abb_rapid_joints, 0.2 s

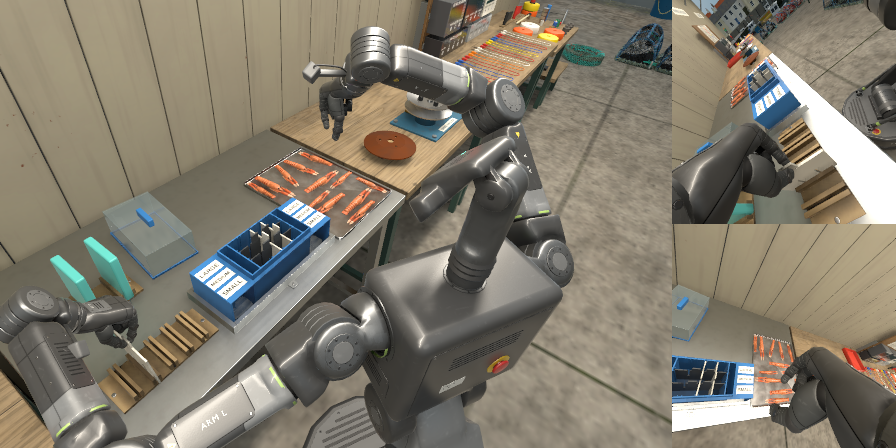R joints 128 7 -78 80 -92 102 -107, 432 52 1309, 0 0 -100, 100 0 0, 19, tips 15 23 124, 15 71 125, 7 44 75, -10 40 66, -21 39 59. L joints -34 70 55 87 109 -97 -72, 278 559 990, -1 0 -100, -49 87 0, 0, tips 15 -39 124, 16 -53 125, 7 -44 70, -10 -40 62, -21 -40 56. Torso joints 313. Base. Camera -274 393 1753, 65 -35 -68, -41 -91 7
T_ROB_R: MoveAbsJ [128.3,7.0,-78.3,79.8,-92.2,101.6,-107.5], vmax, fine, tool0;
T_ROB_R: g_MoveTo 19.3;
T_ROB_R: Set_thumb [15.0,22.9,124.2];
T_ROB_R: Set_index [15.2,70.8,125.2];
T_ROB_R: Set_middle [6.6,43.5,74.7];
T_ROB_R: Set_ring [-10.0,40.1,66.1];
T_ROB_R: Set_little [-21.1,38.8,59.3];
T_ROB_L: MoveAbsJ [-34.4,70.3,55.0,87.1,109.0,-97.1,-72.5], vmax, fine, tool0;
T_ROB_L: g_MoveTo 0.0;
T_ROB_L: Set_thumb [15.2,-39.2,123.7];
T_ROB_L: Set_index [16.4,-53.1,125.4];
T_ROB_L: Set_middle [6.7,-43.8,70.3];
T_ROB_L: Set_ring [-9.6,-40.2,61.9];
T_ROB_L: Set_little [-20.9,-39.7,56.0];
Set_torso [313.3];
Set_base [0.0,0.0,0.0];

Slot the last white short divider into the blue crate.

T_ROB_R: MoveAbsJ [128.2,7.0,-78.3,79.8,-92.2,101.6,-107.5], vmax, fine, tool0;
T_ROB_R: Set_thumb [14.9,23.4,124.6];
T_ROB_R: Set_index [15.1,70.9,125.5];
T_ROB_R: Set_middle [6.5,43.6,74.8];
T_ROB_R: Set_ring [-10.4,40.1,66.1];
T_ROB_R: Set_little [-20.8,38.8,59.1];
T_ROB_L: MoveAbsJ [-32.9,72.2,58.7,87.1,109.8,-101.3,-69.1], vmax, fine, tool0;
T_ROB_L: Set_thumb [16.4,-53.2,119.1];
T_ROB_L: Set_index [18.5,-39.8,119.9];
T_ROB_L: Set_middle [6.6,-43.8,67.3];
T_ROB_L: Set_ring [-9.6,-40.2,58.9];
T_ROB_L: Set_little [-20.9,-39.7,54.0];
